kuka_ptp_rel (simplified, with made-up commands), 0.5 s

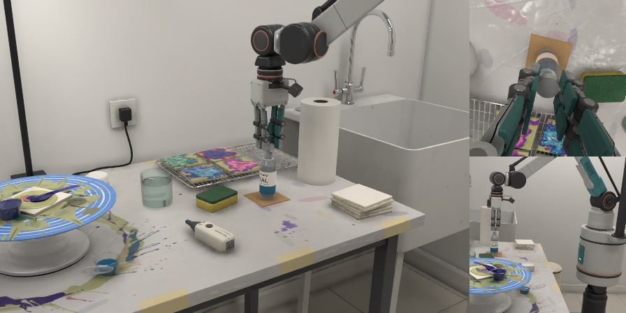R joints -15 39 127 0 90 -165, 677 175 159, -1 0 -100, 0 100 0, 25. Torso joints 77. Camera -336 911 534, 80 -50 -32, -53 -85 0

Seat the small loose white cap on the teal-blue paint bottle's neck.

PTP_REL {A1 0.09, A2 0.47, A3 0.30, A4 -0.07, A5 -0.18, A6 -0.79}
GRIP(0.0)
